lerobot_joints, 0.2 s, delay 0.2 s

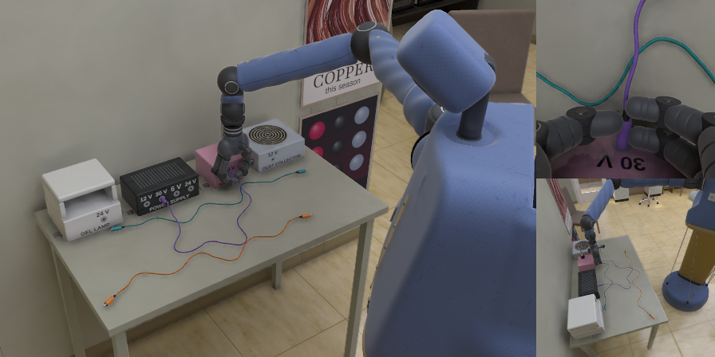R joints 89 64 -109 83 -71 3 53, 742 -632 36, -1 2 -100, 55 83 1, 2, tips 0 -14 158, 15 9 161, -15 13 161. Torso joints 733. Base. Camera 80 1024 1257, 26 -79 -56, -95 -32 2
{"j1.pos": 89.4, "j2.pos": 63.8, "j3.pos": -109.2, "j4.pos": 83.3, "j5.pos": -70.5, "j6.pos": 2.6, "j7.pos": 53.4, "grip.pos": 1, "thumb_x.pos": 0.0, "thumb_y.pos": -13.8, "thumb_z.pos": 157.8, "index_x.pos": 15.2, "index_y.pos": 8.6, "index_z.pos": 160.7, "middle_x.pos": -15.2, "middle_y.pos": 12.7, "middle_z.pos": 160.8, "t1.pos": 733.2, "forward.pos": 0.0, "left.pos": 0.0, "turn_left.pos": 0.0}

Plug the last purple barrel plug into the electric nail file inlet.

{"j1.pos": 89.4, "j2.pos": 63.8, "j3.pos": -109.2, "j4.pos": 83.2, "j5.pos": -70.5, "j6.pos": 2.7, "j7.pos": 53.4, "grip.pos": 11, "thumb_x.pos": 0.0, "thumb_y.pos": -21.1, "thumb_z.pos": 158.9, "index_x.pos": 15.2, "index_y.pos": 19.5, "index_z.pos": 159.7, "middle_x.pos": -15.2, "middle_y.pos": 19.2, "middle_z.pos": 160.0, "t1.pos": 733.3, "forward.pos": -0.2, "left.pos": 0.1, "turn_left.pos": 0.0}
